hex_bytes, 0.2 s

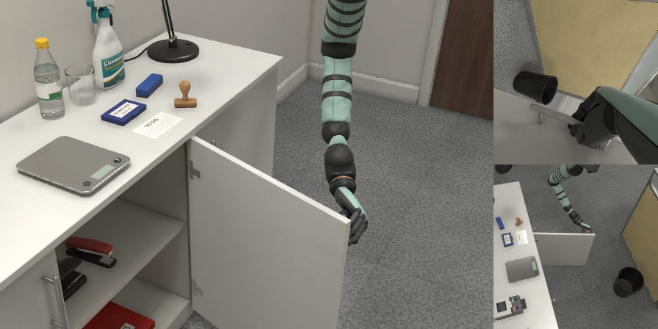R 233 980 1179, -55 45 -71, 79 0 -61, 0, tips 14 46 122, 21 52 125, 5 50 124, -11 48 122, -29 50 109. Base. Camera 1575, 1 54 84, 100 -2 0

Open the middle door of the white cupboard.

90281361A6D27FA763FFF8047E68117FF81480C800800800800800800800800800800800800
